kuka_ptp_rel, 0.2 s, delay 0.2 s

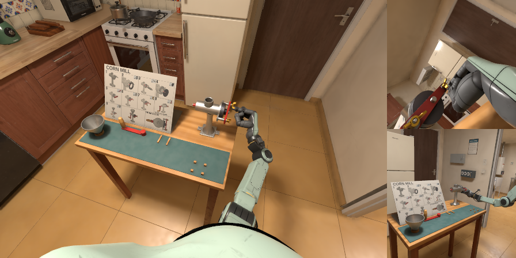R joints 0 26 59 116 -53 -25, 754 206 145, 7 98 18, 96 -11 24, 0, tips 27 53 97, 23 60 150, 8 53 89, -14 49 80. Torso joints 585. Base. Head 31 49. Camera 98 41 739, 56 34 -75, 52 -85 0

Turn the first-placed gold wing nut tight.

PTP_REL {A1 0.03, A2 -0.14, A3 2.12, A4 -1.48, A5 0.78, A6 2.38}
